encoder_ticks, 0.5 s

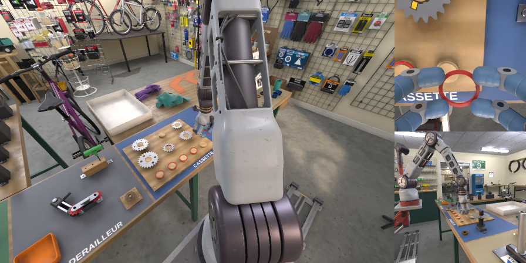R joints 39 39 112 -1 28 52, 622 -321 72, 0 0 -100, -1 -100 0, 26, tips 19 -22 130, 18 20 130, -18 18 130, -18 -20 130. Torso joints 515. Base. Camera 212 132 631, 54 -52 -67, -70 -72 0
2487,2496,3327,2041,2369,2645,26,19,-22,130,18,20,130,-18,18,130,-18,-20,130,515,0,0,2048

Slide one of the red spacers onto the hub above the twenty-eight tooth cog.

2530,2513,3126,2052,2553,2593,10,19,-17,128,18,10,125,-18,10,126,-18,-11,126,515,0,0,2048
